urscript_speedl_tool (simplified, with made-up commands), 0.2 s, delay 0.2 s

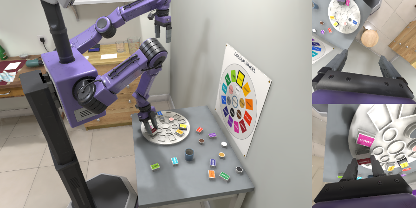R -41 803 867, 27 93 -24, 67 0 74, 40. L 29 396 1187, 0 100 0, -55 0 84, 94. Base. Camera 864, -2 59 81, 100 3 0

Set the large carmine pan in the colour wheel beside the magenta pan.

right: speedl(in_tool([0.012, 0.000, 0.034, 0.00, 0.00, 0.00]), a=5)
right: rq_move(154)
left: speedl(in_tool([0.000, 0.000, 0.000, 0.00, 0.00, 0.00]), a=5)
left: rq_move(0)
set_base([0.000, 0.000, 0.00])
